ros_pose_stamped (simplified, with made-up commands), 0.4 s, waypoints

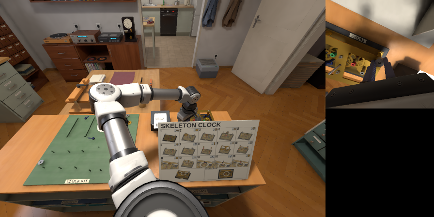R 698 -147 75, 1 0 -100, -60 80 -1, 22. Base. Camera 251 -2 662, 70 -2 -71, -3 -100 0
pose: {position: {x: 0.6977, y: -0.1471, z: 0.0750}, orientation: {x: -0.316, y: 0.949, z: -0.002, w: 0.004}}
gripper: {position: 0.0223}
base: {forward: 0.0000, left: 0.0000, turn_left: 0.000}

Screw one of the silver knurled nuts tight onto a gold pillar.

pose: {position: {x: 0.6977, y: -0.1471, z: 0.0750}, orientation: {x: -0.325, y: 0.946, z: -0.002, w: 0.004}}
gripper: {position: 0.0005}
base: {forward: 0.0000, left: -0.0002, turn_left: 0.000}
